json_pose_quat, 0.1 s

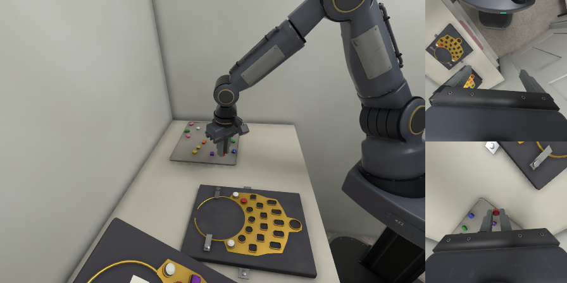R 345 -548 82, -1 -10 -99, 100 -5 0, 16. L 376 31 467, 0 0 -100, 0 100 0, 110. Base. Camera 722 -117 518, -50 -65 -57, -77 64 -5
{"right": {"position": [0.345, -0.548, 0.082], "rotation": [0.034, 0.725, 0.687, -0.038], "gripper": 0.016}, "left": {"position": [0.376, 0.031, 0.467], "rotation": [0.001, 0.000, -1.000, -0.001], "gripper": 0.110}, "base": [0.000, 0.000, 0.000]}

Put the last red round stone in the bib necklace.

{"right": {"position": [0.374, -0.503, 0.083], "rotation": [0.034, 0.672, 0.739, -0.032], "gripper": 0.000}, "left": {"rotation": [0.000, 0.000, -1.000, 0.000]}}
